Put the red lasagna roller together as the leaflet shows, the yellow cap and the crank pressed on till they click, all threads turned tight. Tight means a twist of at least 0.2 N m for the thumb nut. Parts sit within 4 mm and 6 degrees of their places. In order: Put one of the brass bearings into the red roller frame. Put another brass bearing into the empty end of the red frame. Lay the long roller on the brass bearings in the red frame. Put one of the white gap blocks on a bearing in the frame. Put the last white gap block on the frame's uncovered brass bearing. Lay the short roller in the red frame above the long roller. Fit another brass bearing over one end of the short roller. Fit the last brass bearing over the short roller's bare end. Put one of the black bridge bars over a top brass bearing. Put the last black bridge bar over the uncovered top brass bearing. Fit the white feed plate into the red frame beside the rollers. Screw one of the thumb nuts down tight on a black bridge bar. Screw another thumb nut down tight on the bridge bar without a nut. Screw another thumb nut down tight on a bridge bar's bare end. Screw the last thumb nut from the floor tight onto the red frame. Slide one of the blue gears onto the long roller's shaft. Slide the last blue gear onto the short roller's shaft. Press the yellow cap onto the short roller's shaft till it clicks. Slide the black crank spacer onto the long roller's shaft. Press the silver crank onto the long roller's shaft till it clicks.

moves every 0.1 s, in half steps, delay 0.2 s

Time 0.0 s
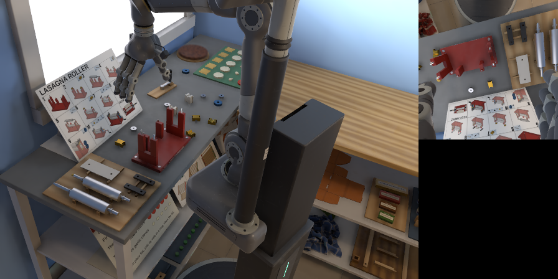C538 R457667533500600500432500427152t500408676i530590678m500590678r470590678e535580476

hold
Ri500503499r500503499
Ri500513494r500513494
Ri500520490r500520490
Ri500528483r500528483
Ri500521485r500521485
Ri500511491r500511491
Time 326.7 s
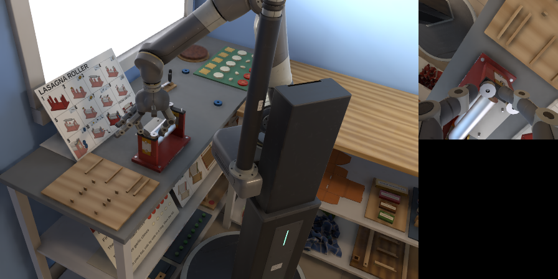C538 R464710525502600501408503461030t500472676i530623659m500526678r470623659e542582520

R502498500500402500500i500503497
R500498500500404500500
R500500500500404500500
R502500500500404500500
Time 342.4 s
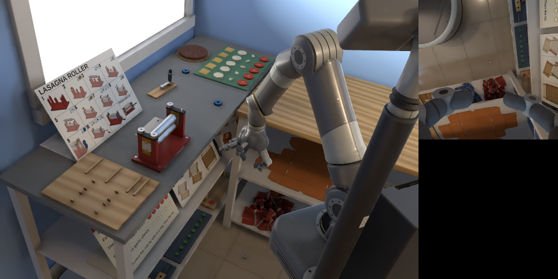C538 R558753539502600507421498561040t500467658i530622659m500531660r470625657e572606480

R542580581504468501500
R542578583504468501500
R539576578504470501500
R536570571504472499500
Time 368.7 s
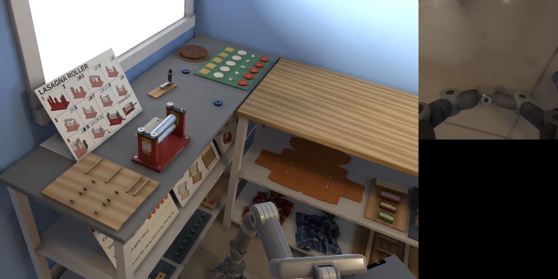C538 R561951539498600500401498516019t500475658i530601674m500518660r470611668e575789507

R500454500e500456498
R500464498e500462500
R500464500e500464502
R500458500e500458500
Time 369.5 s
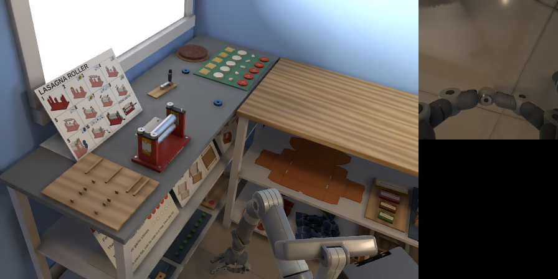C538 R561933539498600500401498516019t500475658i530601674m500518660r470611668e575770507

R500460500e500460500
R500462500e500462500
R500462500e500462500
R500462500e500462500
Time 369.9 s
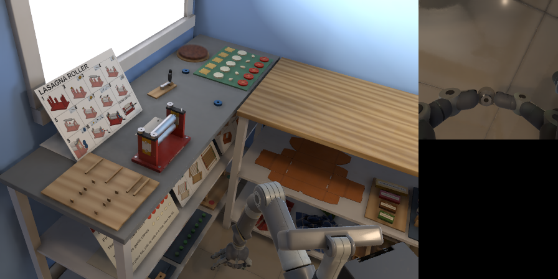C538 R561924539498600500401498516019t500475658i530601674m500518660r470611668e575761507

R500462500e500462500
R500462500e500462500
R500460500e500460500
R500460500e500460500
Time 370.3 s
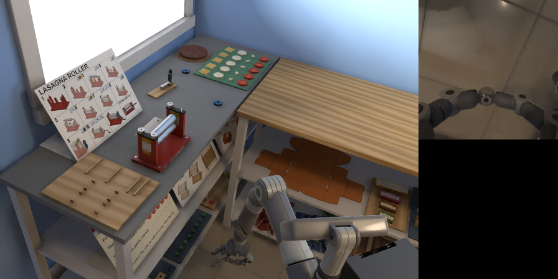C538 R561916539498600500401498516019t500475658i530601674m500518660r470611668e575753507

R500462500e500462500
R500462500e500462500
R500462500e500462500
R500462500e500462500
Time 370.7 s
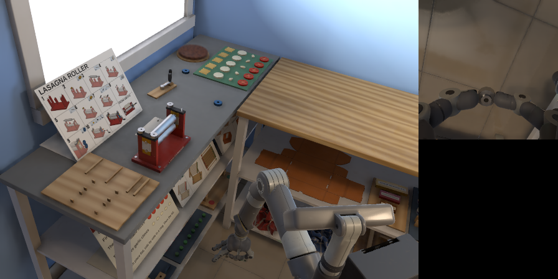C538 R561907539498600500401498516019t500475658i530601674m500518660r470611668e575744507

R500462500e500462500
R500458500e500460500
R500460500e500460500
R500460500e500460500
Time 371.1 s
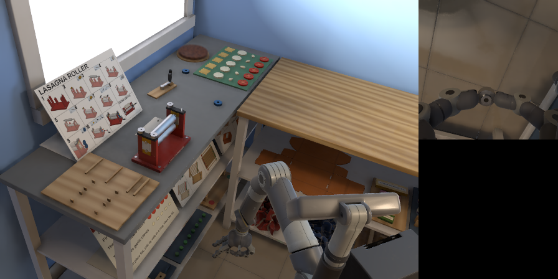C538 R561899539498600500401498516019t500475658i530601674m500518660r470611668e575735507

R500460500e500460500
R500458500e500458500
R500460500e498460500
R500462500e498462500
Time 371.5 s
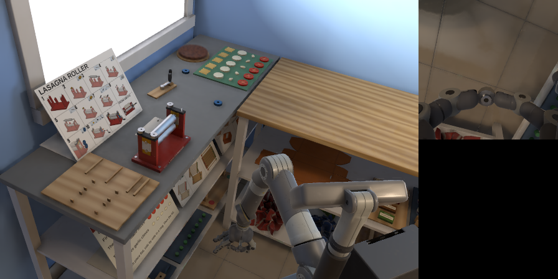C538 R561890539498600500401498516019t500475658i530601674m500518660r470611668e575726507

R500460500e500460500
R500458500e500458500
R500458500e500458500
R500460500e500460500
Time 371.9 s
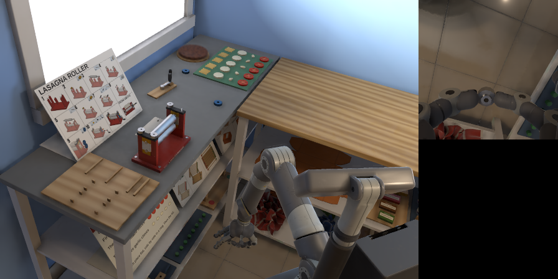C538 R561881539498600500401498516019t500475658i530601674m500518660r470611668e575717507

R500460500e500460500
R500460500e500460500
R500462500e500462500
R500468500e500466502
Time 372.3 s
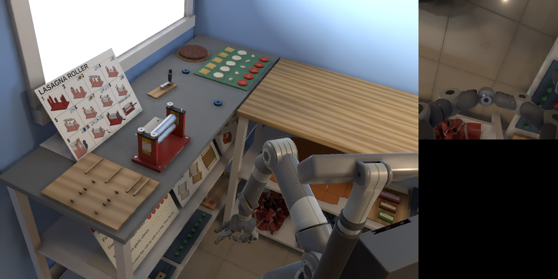C538 R561872539498600500401498516019t500475658i530601674m500518660r470611668e575709507

R500474500e499472504
R500480500e500478502
R500486500e500486500
R500492500e500494500
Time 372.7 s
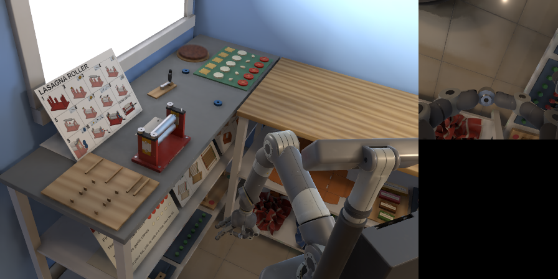C538 R561865539498600500401498516019t500475658i530601674m500518660r470611668e574702508

Re500498500
hold
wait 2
R500492500
R500484500e500484500
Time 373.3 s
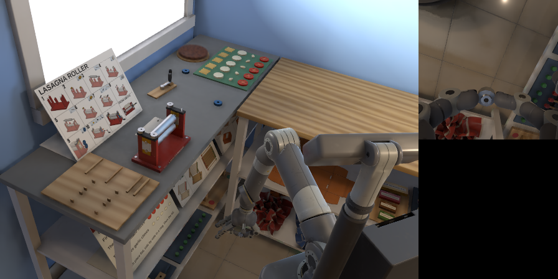C538 R561864539498600500401498516019t500475658i530601674m500518660r470611668e574702508

R500474500e500474500
R500466500e500466500
R500458498e500458498
R500450500e501450496
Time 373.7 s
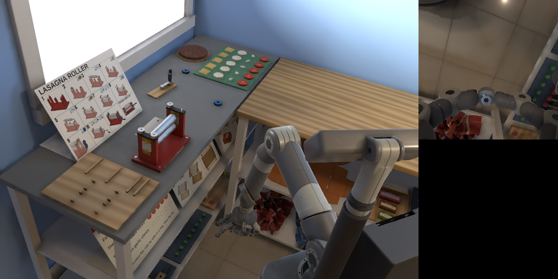C538 R561860539498600500401498516019t500475658i530601674m500518660r470611668e575696507

R500452500e500454498
R500458500e500458500
R500458500e500458500
R500456500e500458500
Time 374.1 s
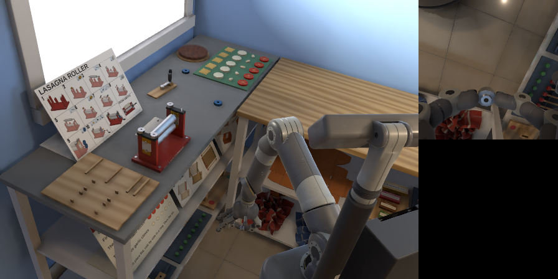C538 R561849539498600500401498516019t500475658i530601674m500518660r470611668e575686507

R500456500e500458500
R500458500e500458500
R500460500e500460500
R500460500e500460500
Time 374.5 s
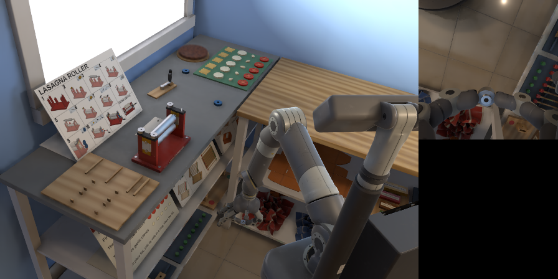C538 R561838539498600500401498516019t500475658i530601674m500518660r470611668e575676507

R500462500e500462500
R500462500e500462500
R500460500e500460500
R500458500e500458500
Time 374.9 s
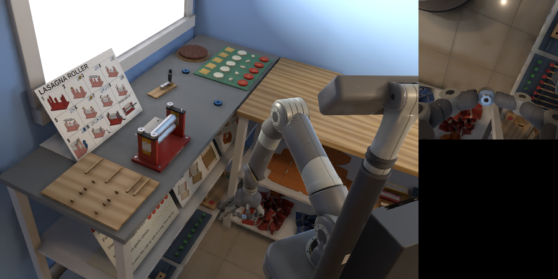C538 R561831539498600500401498516019t500475658i530601674m500518660r470611668e575668507

R500458500e500458500
R500460500e500460500
R500462500e500462500
R500464498e500464500
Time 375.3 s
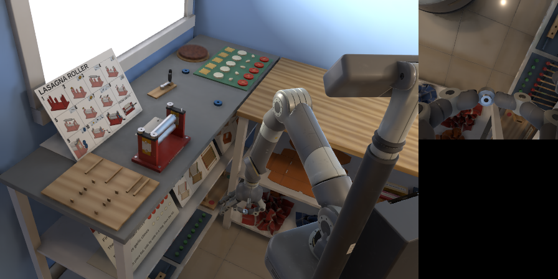C538 R561822539498600500401498516019t500475658i530601674m500518660r470611668e575659507

R500462500e500462500
R500460500e500460500
R500460500e500460500
R500464500e500462500
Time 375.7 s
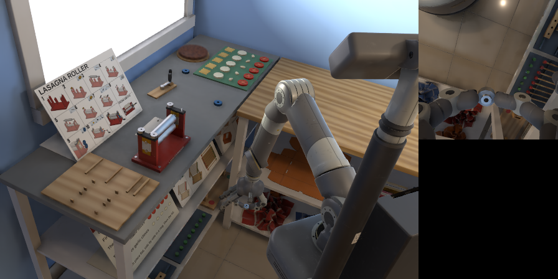C538 R561813539498600500401498516019t500475658i530601674m500518660r470611668e575650507

R500468500e498468502
R500476500e497476503
R500488500e500486502
Re500496500
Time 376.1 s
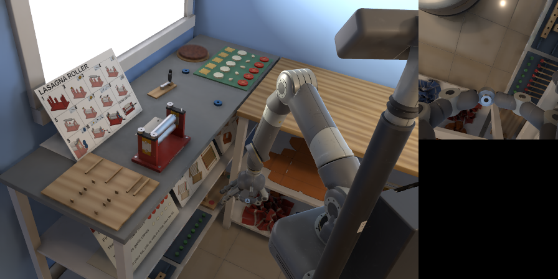C538 R561806539498600500401498516019t500475658i530601674m500518660r470611668e574643507

hold
hold
hold
hold
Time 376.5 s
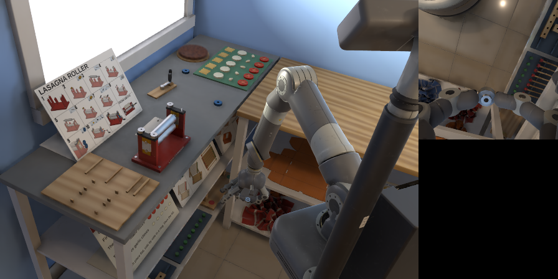C538 R561805539498600500401498516019t500475658i530601674m500518660r470611668e574643507

R497484495
R496466491
R493448486
R492434482
R489416477
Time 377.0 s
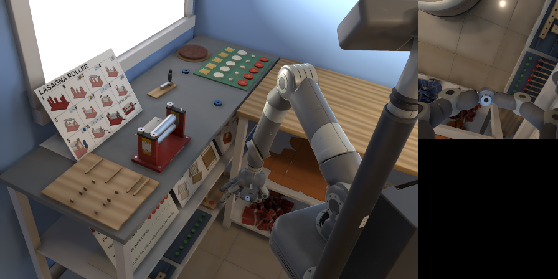C538 R560798537498600501401498516019t500475658i530601674m500518660r470611668e574637505

R487404475
R485398472
R484394470
R484392470
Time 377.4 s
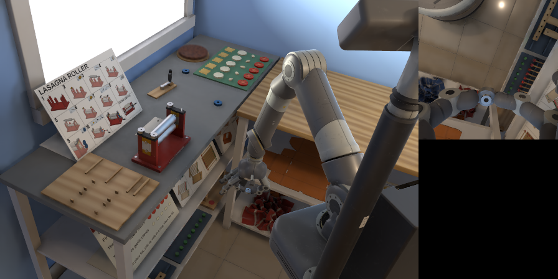C538 R558781532498600501401498516019t500475658i530601674m500518660r470611668e575619494

R486394470
R486396470
R482396470
R477396464
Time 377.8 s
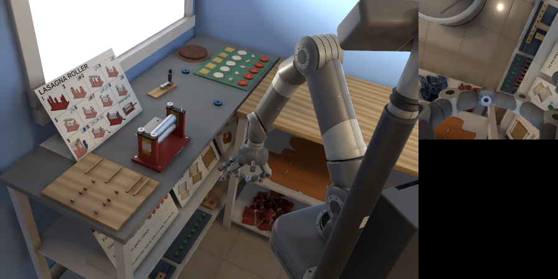C538 R554754525498600501401498516019t500475658i530601674m500518660r470611668e578601477

R472400459
R467404454
R460410448
R453416445
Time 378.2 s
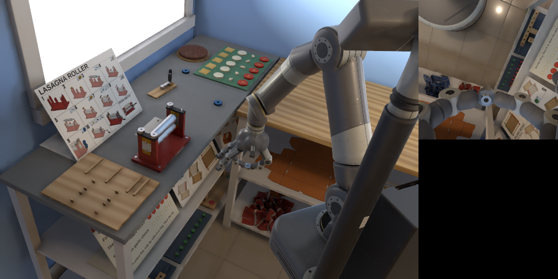C538 R549735517498600501401498516019t500475658i530601674m500518660r470611668e583589458

R447422440
R444430435
R439436432
R435440431
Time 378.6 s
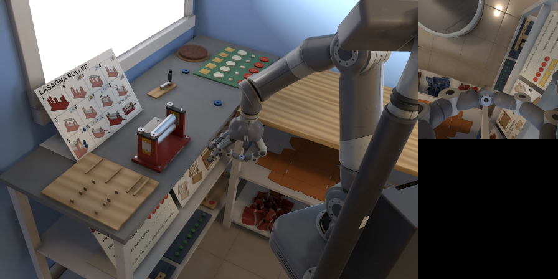C538 R539716504498600501401498516019t500475658i530601674m500518660r470611668e588583443

R435444431
R437448431
R441450434
R449456444
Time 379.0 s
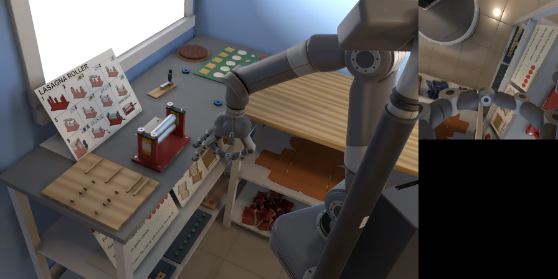C538 R523702487498600501401498516019t500475658i530601674m500518660r470611668e591582434

R459464454
R468474467
R478482477
R490490490
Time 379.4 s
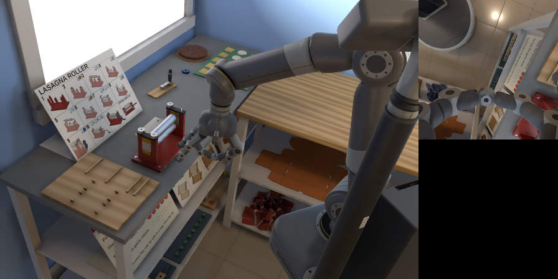C538 R513694476498600501401498516019t500475658i530601674m500518660r470611668e591581431

hold
hold
hold
B505500500
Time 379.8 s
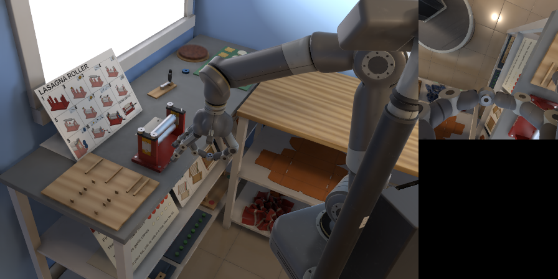C538 R512693475498600500401498516019t500475658i530601674m500518660r470611668e591581431

B513500500
B522500500
B531500500
B540500500
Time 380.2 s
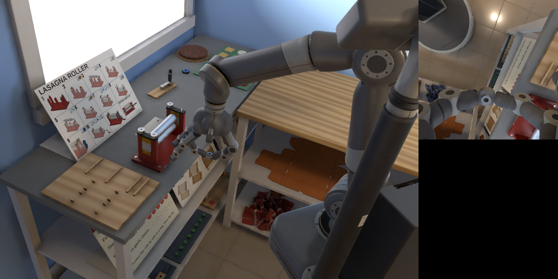C538 R511693478498600501401498516019t500475658i530601674m500518660r470611668e589581435

B548500500
B554500500
B559500500
R500500500 B562500500
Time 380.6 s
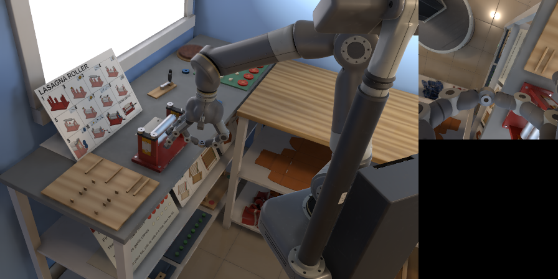C538 R503693495498600501401498516019t500475658i530601674m500518660r470611668e581581454

B565500500
B567500500
B568500500
B566500500
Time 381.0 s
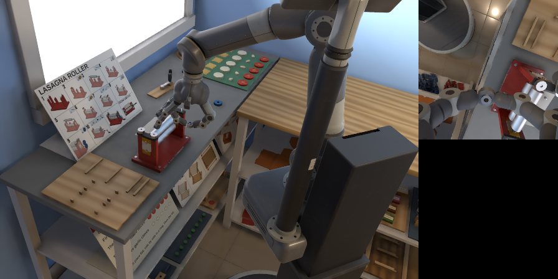C538 R491693525498600500401498516019t500475658i530601674m500518660r470611668e570581481

B564500500
B560500500
B555500500
B548500500
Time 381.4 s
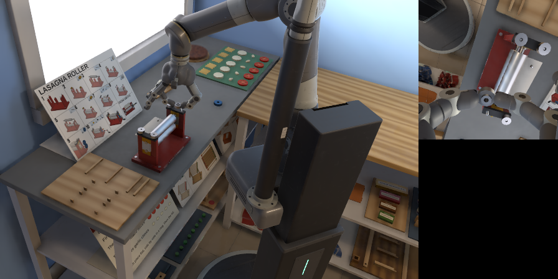C538 R481693548498600500401498516019t500475658i530601674m500518660r470611668e559581507

B541500500
B534500500
B525500500
B516500500
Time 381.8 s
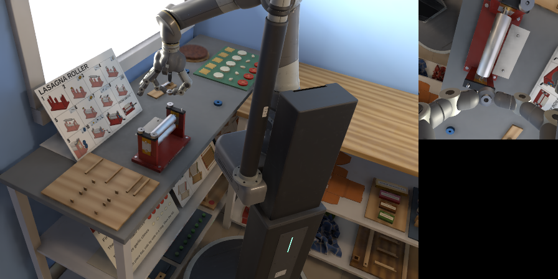C538 R473693567498600500401498516019t500475658i530601674m500518660r470611668e551581525

hold
hold
hold
hold
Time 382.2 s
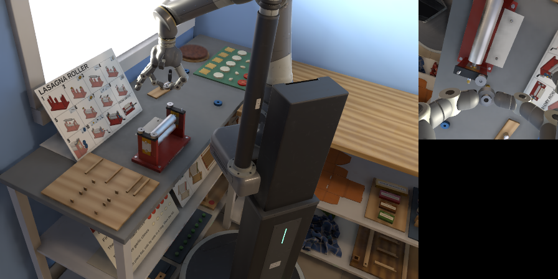C538 R470693573498600500401498516019t500475658i530601674m500518660r470611668e550581528

hold
R503514503
R509530508
R511546515
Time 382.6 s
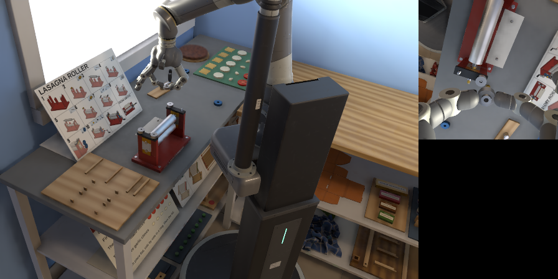C538 R471693572498600500401498516019t500475658i530601674m500518660r470611668e549581529

R513554515
R512552511
R509546508
R505536505
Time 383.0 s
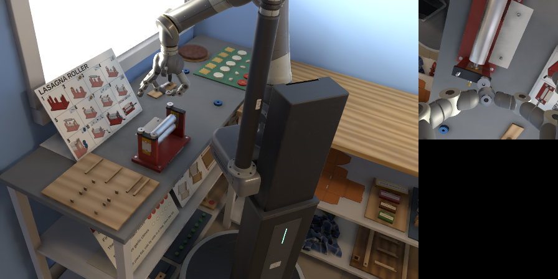C538 R473705575499600500401499516019t500475658i530601674m500518660r470611668e546582532

R502528502
R502520500
R502512500
R500504500
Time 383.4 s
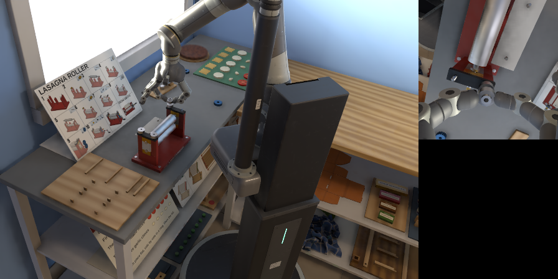C538 R474711576499600500401499516019t500475658i530601674m500518660r470611668e543583535

hold
hold
R500500500t500502499m500498499
Rt500500499m500499500
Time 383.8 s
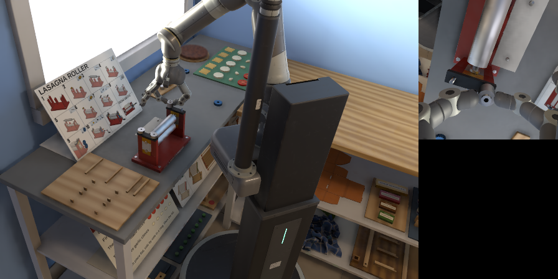C538 R474712576498600500401498516019t500475658i530601674m500518660r470611668e543583535

Rt500498500m500501500
Rt500497500m500503500
Rt500496500m500504500
Rt500493500i500507496m500510500r500504497
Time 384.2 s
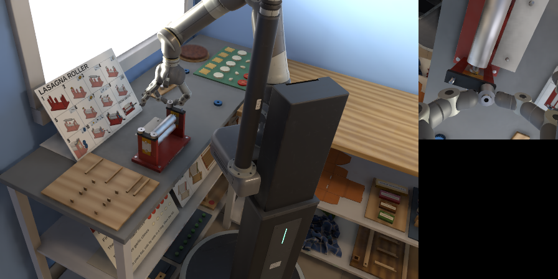C538 R474712576498600500401498516024t500473658i530601674m500520660r470611668e543583535

Rt500496500i500515491m500508500r500508494
Rt500498500i500516489r500508494
Ri500513491r500508494
Ri500510492r500506495
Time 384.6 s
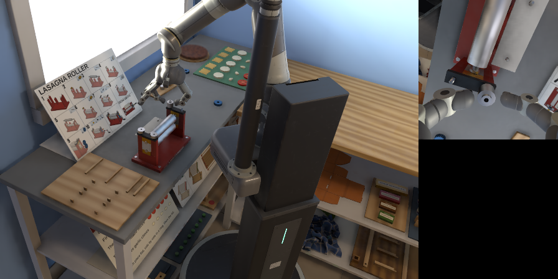C538 R474713576498600500401498516036t500469658i530615665m500528661r470618663e543583535

Ri500507494r500505496
Rt500501500r500505496
Ri500501499
Ri500504496
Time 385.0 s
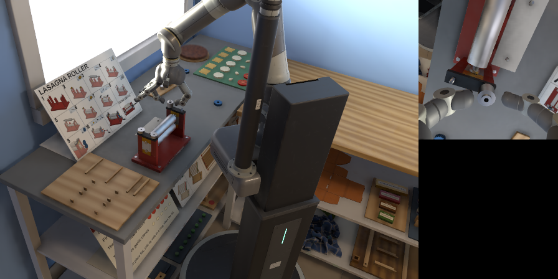C538 R474713576498600500401498516037t500469658i530622660m500529661r470623659e543583535

hold
R500494500
R500482500i500503497
R500476500
R500476500
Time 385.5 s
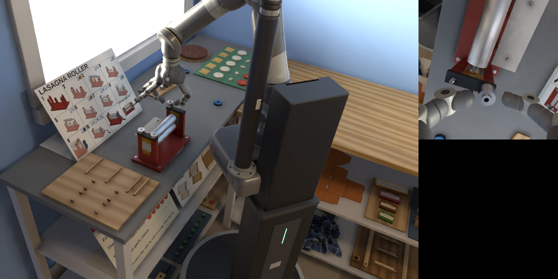C538 R474711576498600500401498516036t500469658i530621660m500529661r470625657e543583535

R500482500
Ri500503497
hold
R502500500
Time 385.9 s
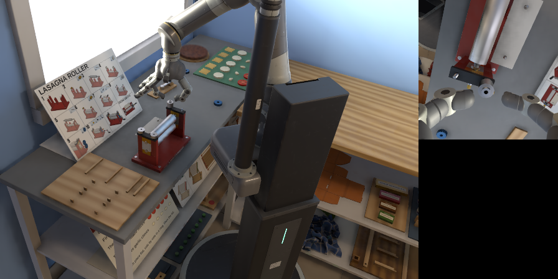C538 R474707576498600500401498516036t500469658i530620661m500529661r470625657e545582533

Ri500503497
Rt500498503m500502502
Rt500486513i500503497m500515512
Rt500465520i500503497m500538519
Rt500448516i500503497m500547515
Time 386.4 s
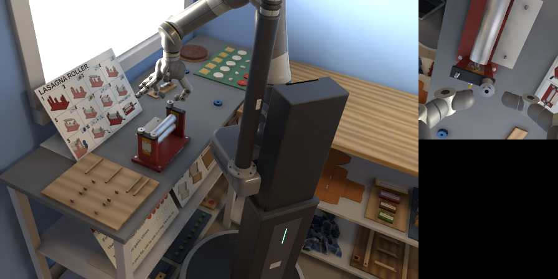C538 R474707576498600500401498516039t500468659i530619662m500530662r470625657e545582533

Rt500453506i500503497m500540505
Rm500526499
Rt500487497m500513498
Rt500495498m500506499
